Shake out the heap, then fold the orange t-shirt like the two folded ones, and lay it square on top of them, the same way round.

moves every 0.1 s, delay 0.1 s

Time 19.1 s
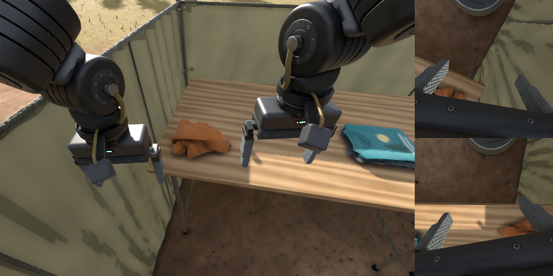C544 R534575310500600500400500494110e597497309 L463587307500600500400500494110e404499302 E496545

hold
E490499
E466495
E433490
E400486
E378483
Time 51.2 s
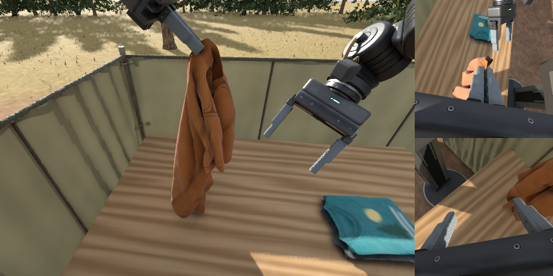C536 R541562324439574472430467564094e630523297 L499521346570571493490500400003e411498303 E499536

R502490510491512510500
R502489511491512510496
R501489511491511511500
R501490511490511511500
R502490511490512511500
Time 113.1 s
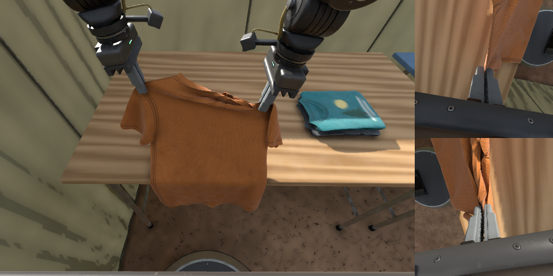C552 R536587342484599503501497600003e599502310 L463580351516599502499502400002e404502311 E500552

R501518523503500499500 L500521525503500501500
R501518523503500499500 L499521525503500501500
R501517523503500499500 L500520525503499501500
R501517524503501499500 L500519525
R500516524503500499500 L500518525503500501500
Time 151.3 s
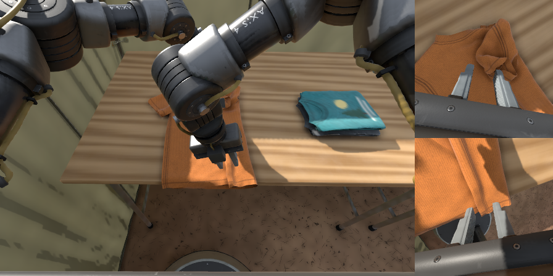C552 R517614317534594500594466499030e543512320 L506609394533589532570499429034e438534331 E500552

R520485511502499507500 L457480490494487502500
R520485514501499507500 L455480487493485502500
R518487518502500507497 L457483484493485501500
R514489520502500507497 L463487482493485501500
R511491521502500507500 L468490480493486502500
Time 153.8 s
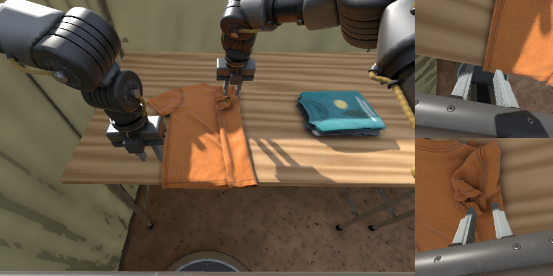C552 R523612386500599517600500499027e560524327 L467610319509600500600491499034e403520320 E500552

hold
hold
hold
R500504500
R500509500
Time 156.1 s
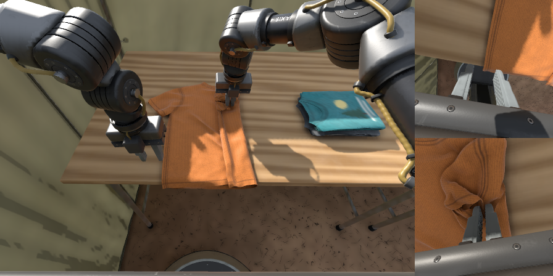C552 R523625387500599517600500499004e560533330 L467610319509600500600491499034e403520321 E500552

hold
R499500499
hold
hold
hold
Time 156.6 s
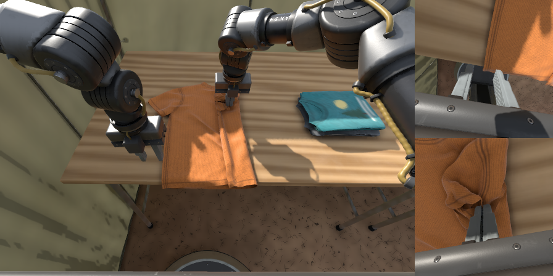C552 R522624386500599517600500499001e560533330 L467610319509600500600491499034e403520321 E500552

R499493500
R498486500
R494482500
R491482500500500499500
R486486499500500496500
R482491498500501494500
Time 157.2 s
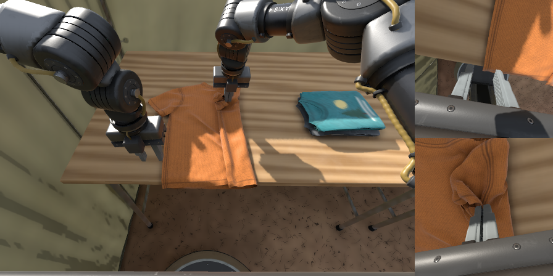C552 R520617387501599517600499499001e555529328 L467610319509600500600491499034e403520321 E500552

R481494499501501494500
R485497499501500495500e474507496
R491499499
hold
hold
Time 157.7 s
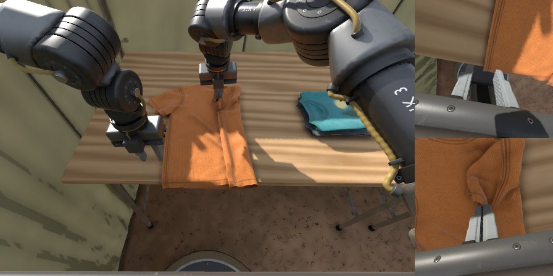C552 R513615386509598518600492498001e544531327 L467610319509600500600491499034e403520321 E500552

hold
hold
R495502499
R490504498501500499500
R485508497502500499500
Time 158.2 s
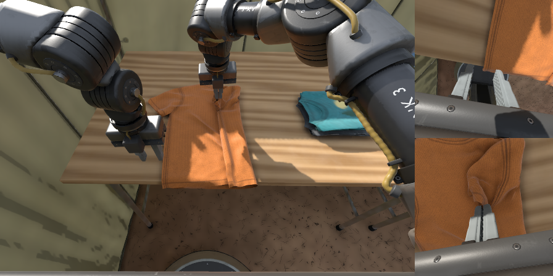C552 R511616386508598518600492498001e542532326 L467610319509600500600491499034e403520321 E500552

R482511497503500498500
R483514497502500498500
R485516496501500497500
R489515497
R492512498500501498500
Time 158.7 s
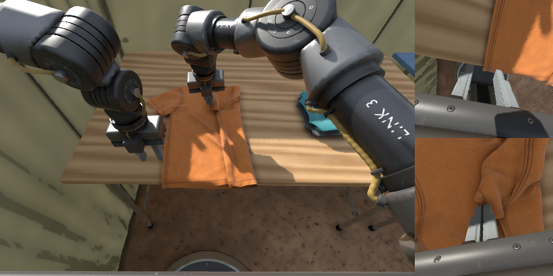C552 R503622384512597520599488498001e533538324 L467610319509600500600491499034e403520321 E500552

R497507499
hold
hold
R500499500
hold
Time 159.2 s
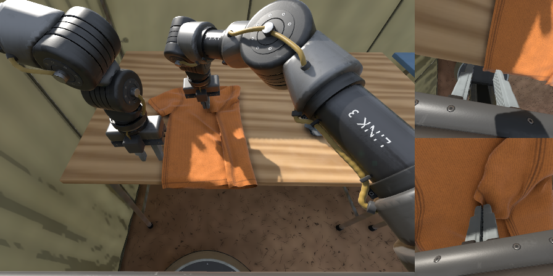C552 R502625384514597520599487497001e530540324 L467610319509600500600491499034e403520321 E500552

R500500500500500500510
R500500500500500500507
R500500500500500500519
R499498500
R497497500500500500514
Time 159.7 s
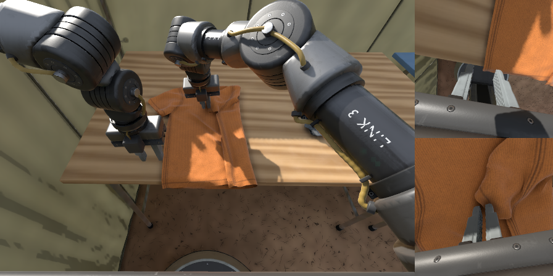C552 R502625384514597520599487497018e530540324 L467610319509600500600491499034e403520321 E500552

R496494500501499501500
R496491499501499504503
R496484500502499507500
R495478501502499508500
R494476501502499507500
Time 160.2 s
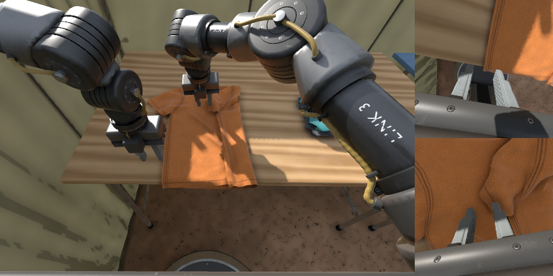C552 R499620384507597523600493498028e537534325 L467610319509600500600491499034e403520320 E500552

R494479500501500506500
R496486499
R499494500500500502503
hold
hold
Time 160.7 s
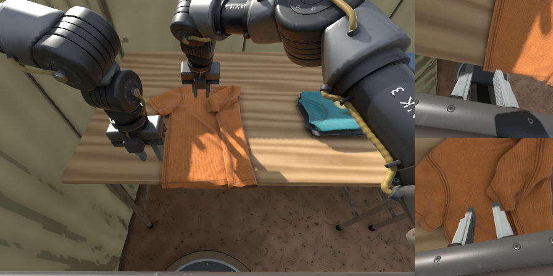C552 R498612384500597524600500499031e541530325 L467610319509600500600491499034e403520321 E500552

hold
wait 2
R493500500502496500500 L501501500
R485501501504492501500 L501503500
R477503502506488501500 L502505499
R472504502508486501500 L502506499
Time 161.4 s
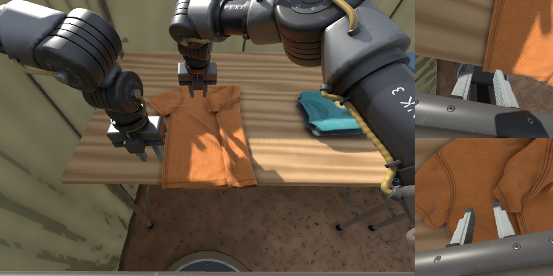C552 R494612385497596528600501506031e540530325 L467611319509600500600491499034e403521321 E500552

R469504502509484502500 L502507499
R469504502508484502503 L502507499
R469504502508484502500 L503506499
R468504502509484502500 L503506499
R469504502509484502500 L502507499
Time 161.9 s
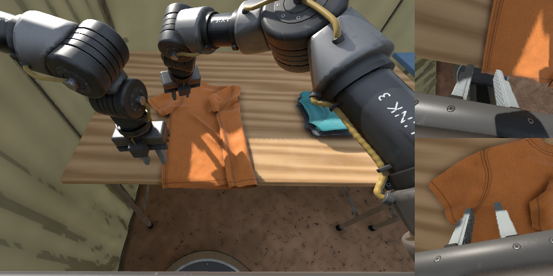C552 R476615386484590540593500537034e535532324 L469614319509600500600491499034e406524323 E500552

R469504502508483502500 L502507499
R469503503508483502500 L503506499
R469504503509484503500e495513501 L503506499500501500500
R469504502509484503500e496517502 L503506499
R470504502508484502500e495519501 L502507500
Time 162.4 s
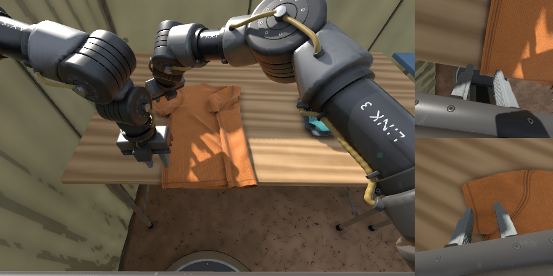C552 R460617387468583546578496562034e531538324 L470618318509600500600491498034e408527324 E500552

R475503502507487502500 L502506500
R481502502506490502500 L501504500
R489500501 L501501499
R497500500501498500500
hold
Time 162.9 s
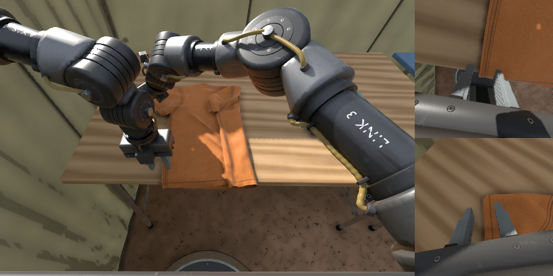C552 R451618388460578547568492573034e529543324 L470620318509600500600491498034e408528325 E500552

hold
R499504500 L500503500
R499508501e499511501 L500507500
R498512502e500517501 L500512500
R499514503 L500515500
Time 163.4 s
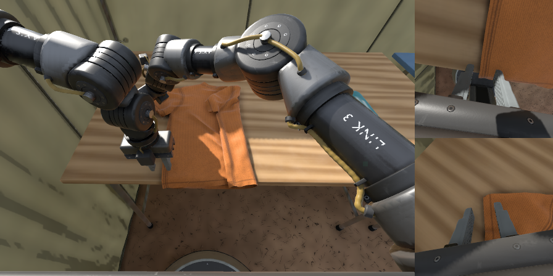C552 R451621389460579547568491573034e529547324 L470623318509600500600491498034e409531326 E500552

R498516502 L500515500
R497516502 L500514500
R498513502 L500512500
R499510502 L501510500
hold
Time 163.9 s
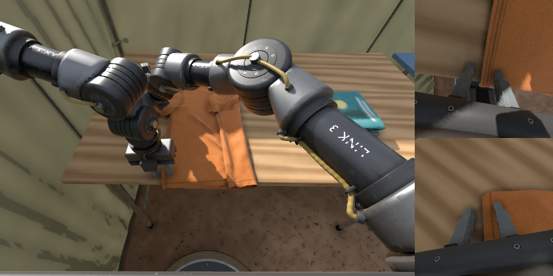C552 R450628389460579547568492573034e526553323 L470630318509600500600491498034e409537327 E500552

hold
L500502500
hold
R500503501500500500496 L500502500499500500495
L501501500
R501503502500500500490 L502501500500500499489
R502503503 L503501500
